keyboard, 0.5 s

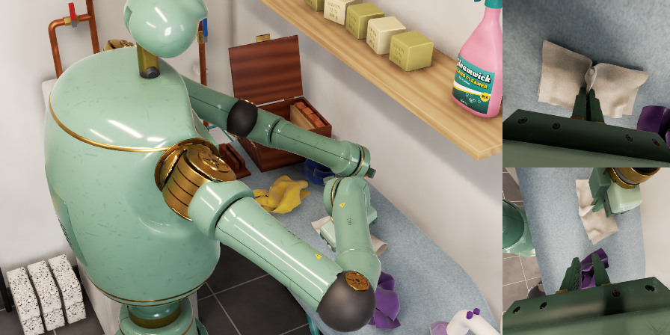R 199 1017 1150, 13 91 40, 82 -33 47, 23. L 211 1118 1307, 1 100 -1, 55 -2 -83, 4. Base. Camera 2016, -1 58 82, 100 1 0

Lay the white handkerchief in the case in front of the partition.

L> a1 r41 w1 z2
